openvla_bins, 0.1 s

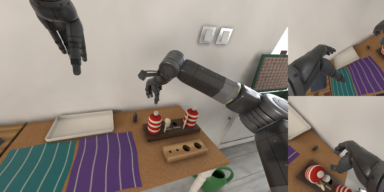R 44 11 565, 3 84 54, -40 -48 78, 44, tips 15 17 125, 24 76 126, 6 76 125, -10 40 66, -21 39 59. L -171 -89 306, -7 86 51, 32 51 -80, 96, tips 15 12 123, 21 -106 124, 4 -106 125, -13 -107 122, -28 -104 102. Base. Head -19 19. Camera 476, 7 -86 -51

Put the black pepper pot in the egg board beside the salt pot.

115 126 132 130 134 128 117 128 128 128 128 128 128 128 128 128 128 128 128 128 128 128 128 128 128 128 128 128 255 128 128 128 128 128 128 128 128 128 128 128 128 128 128 128 128 128 128 128 128
